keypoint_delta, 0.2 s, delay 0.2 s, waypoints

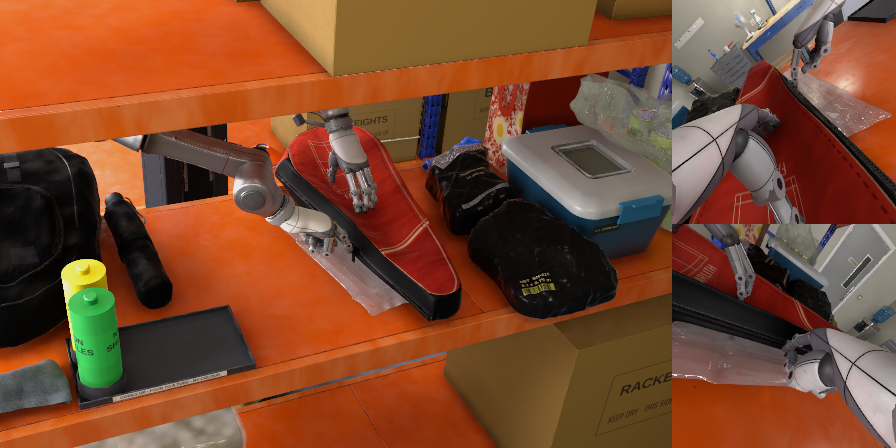R 18 1034 1434, 13 99 6, 98 -14 10, 0, tips 27 85 102, 32 118 131, 6 43 71, -11 40 63. L 73 1014 1655, 0 100 -1, -50 1 86, 104, tips 8 21 127, 24 -124 128, 7 -124 128, -12 -125 125. Base. Camera 1064, 3 55 83, 100 -5 0

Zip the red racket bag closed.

R510500485500500500500500500t500500501i499501499m500500499r500500500 L501504501499500501499501501t500501499i501504502m500500500r500500500 B501500500
